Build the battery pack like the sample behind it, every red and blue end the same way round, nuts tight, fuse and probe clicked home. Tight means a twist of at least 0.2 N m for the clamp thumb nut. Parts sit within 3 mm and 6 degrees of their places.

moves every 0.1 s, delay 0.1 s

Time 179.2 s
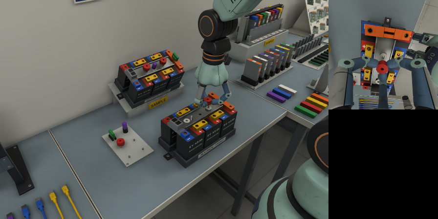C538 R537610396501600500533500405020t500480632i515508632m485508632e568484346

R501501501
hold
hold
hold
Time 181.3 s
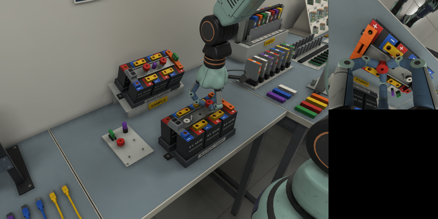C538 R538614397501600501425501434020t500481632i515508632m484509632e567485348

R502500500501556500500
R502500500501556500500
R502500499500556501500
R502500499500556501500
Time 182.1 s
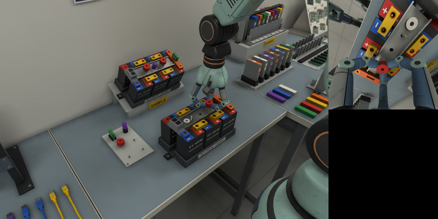C538 R538614398501600501441500581020t500481631i515508632m485509632e567485348

R502500498500556501500
R502500498500556500500
R501500497501556500500
R501500497501556500500
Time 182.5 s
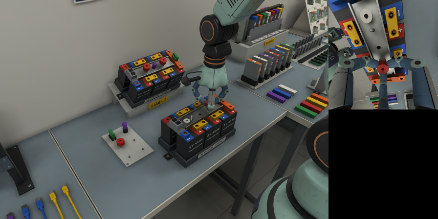C538 R538614398501600500521500598020t500481631i515508632m485509632e567485349

R501500497501556500500
R500500498500556501500
R500500498500556501500
R500499498501557500500
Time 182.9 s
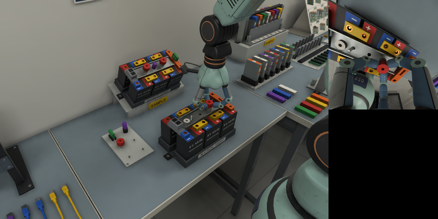C538 R538614398501600500586499551020t500481631i516508632m485509632e567485348

R499499498501556500500
R499500499501556500500t500503499i493496495m504494496
R499500499501556500500t500501500i497499499m502498499
R499499499501551500500t500499500i501501500m499501500
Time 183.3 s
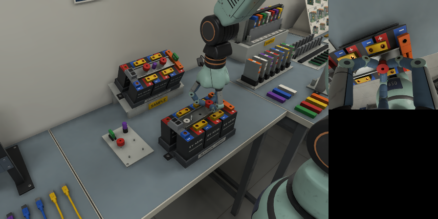C538 R538614397501600500596499471020t500480632i516508632m485509632e567485348

Rt500497500i503502500m497502500
R500500500500499500500
R500500500499472500500
R500500500499454500500t500501500i502501500m498501500
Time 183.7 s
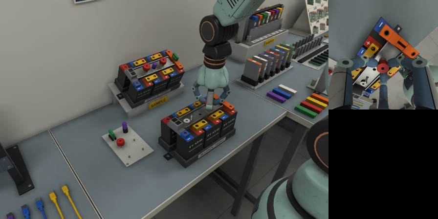C538 R538614397501600501576499435026t500478632i518509632m483510632e567485348

R500500500500447500500t500501500i501501500
R500500500500445500500
R500500500499445499500i500501500m499500500
R500500500499445499500t500499500
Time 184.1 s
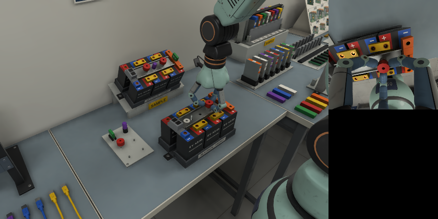C538 R538614397501600501600499503028t500478632i519510632m482511632e567485348

R500500500499445500500t500499501
R500500500499445500500
R500500500500445500500
R500500500500445499500
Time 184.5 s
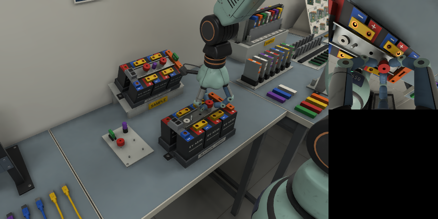C538 R538614397501600500566499575029t500477633i519511633m481511632e567485348

R500500500500445499500
R500500500499445500500
R500500500499445500500
R500500501499445499500
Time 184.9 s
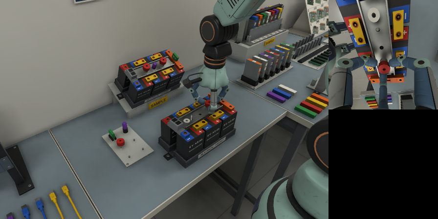C538 R538614397501600501490499599029t500477633i519511633m481511632e567485348

R500500500500446499500
R500500500500445499500
R500500500499445499500
R500500500499445500500
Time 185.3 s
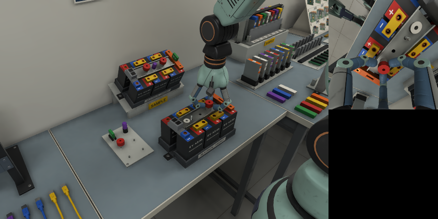C538 R538614397501600501420500561029t500477633i519511633m481511632e567485348

R500500500499445500500
R500500500500445499500
R500500500500445499500
R500500500499445499500
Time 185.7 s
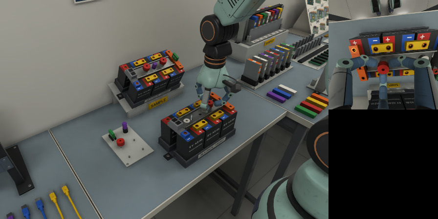C538 R538614397501600501401501483029t500477633i519511633m481511632e567485348

R500500500499445499500
R500500500499445500500
R500500500499445500500
R500500500500445500500
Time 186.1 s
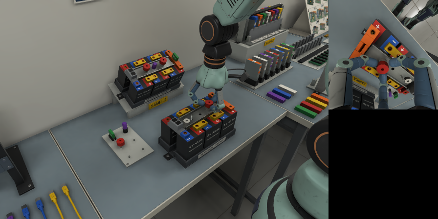C538 R538614397501600500444501417029t500477633i519511633m481511632e567485348

R500500500500445500500
R500500500500448499500t500505500i496498500m504498501
R500500500500466499500
R500500500500486500500t500505500i496498500m504498500
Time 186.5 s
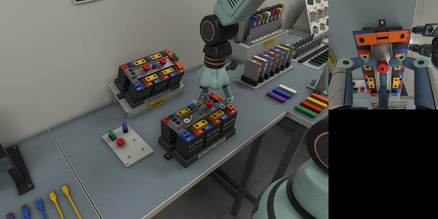C538 R538614397501600501522500402027t500478633i519511633m481511632e567485348

Rt500499500i496497500m505497500
R500500499500499500500t500501498i498499498m503499498
Rt500504497i495497496m506497496
Rt500507496i492495494m508496494
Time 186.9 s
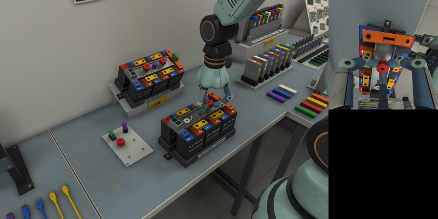C538 R538614397501600501534500406022t500479633i516509633m484509634e567485348

R500500500500504500500t500507496m509495494
R500500500500524500500
R500500500500544501500
R500500500501555501500t500506497i493496496m507495495
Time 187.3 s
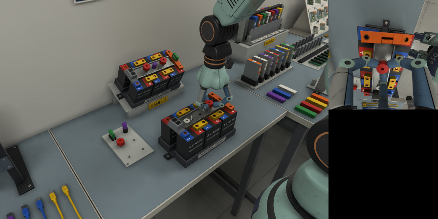C538 R538614397501600500521500402020t500481632i515508632m485509632e567485348

R501499500501556500500i492496495m507494495
R501499500500555500500
R501500500500556501500m508494494
R501500500501556501500
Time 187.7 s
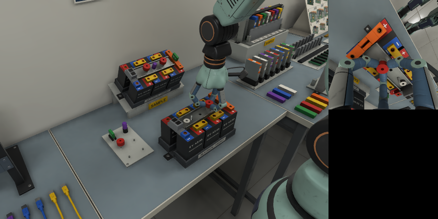C538 R538614397501600500443501418020t500481632i515509632m485509633e567485348

R501499500501556500500
R501499500500556500500
R501500499500556501500
R502500499500556501500
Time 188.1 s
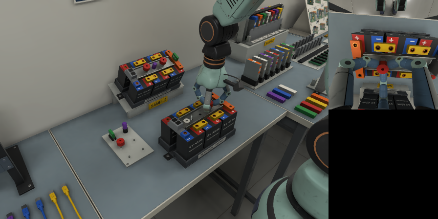C538 R538614397501600501401501488020t500481632i515509632m485509633e567485348

R502499499500556500500
R502499499500556500500
R502499499501556501500
R502499499501557501500
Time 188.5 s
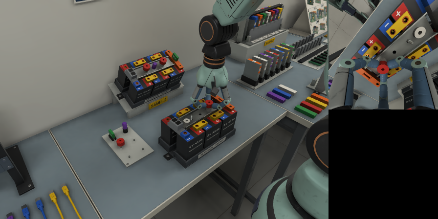C538 R538614398501600500424501565020t500482632i515509632m485510633e567485348

R501499499500555500500i492494495m508492493
R501499498500556500500
R501499498501556501500
R501499498501557501500
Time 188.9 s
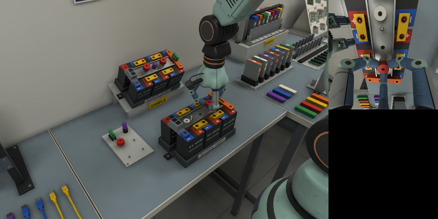C538 R538614398501600500497500600020t500482632i516509632m485510633e567485348

R501499498501557500500
R501499498500557500500
R501499498500557501500
R500499498501556501500
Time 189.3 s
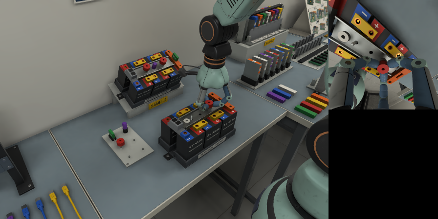C538 R538614398501600500573499568020t500482632i516509632m486510632e567485348

R500499498501556500500
R500499499501556500500m506492494
R500499499501556500500t500504498i493497496m505494496
R500499499501556500500t500502499i497499499m502498499
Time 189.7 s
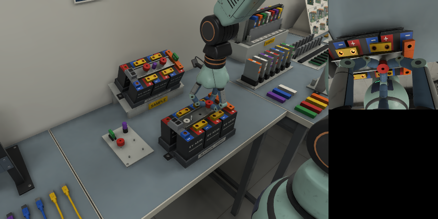C538 R538614397501600501600499491020t500481632i516508632m486509632e567485348

R500499499500549501500t500499500i501501500m499501500
R500499499500510500500t500497500i503502500m497502500
R500500500500468499500i503502500
R500500500500448499500
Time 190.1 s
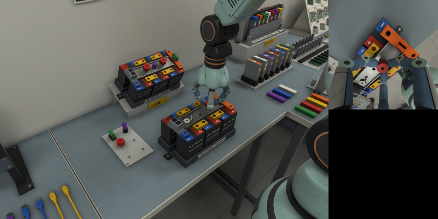C538 R538614397501600500580499440024t500479633i517509633m485510633e567485348

R500500500499444500500m499501500
R500500500499444500500m498501500
R500500500499445500500
R500500500499445499500
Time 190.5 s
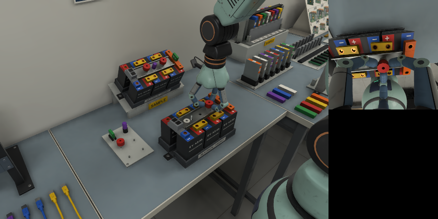C538 R538614397501600501599499516028t500478633i520511633m482511633e567485348

R500500500500444499500m499500500
R500500500500444500500
R500500500499444500500
R500500500499444499500
